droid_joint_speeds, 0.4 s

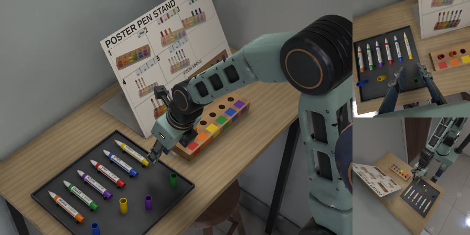R joints 2 13 -3 127 7 19 -11, 495 -27 103, 35 0 -94, 0 -100 0, 38. Torso joints 296. Camera -75 555 1067, 46 -52 -72, -75 -67 0

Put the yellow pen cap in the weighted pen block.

[-0.81, 0.00, -0.23, 0.01, -0.46, 0.01, 1.01, 0.72, 0.000]
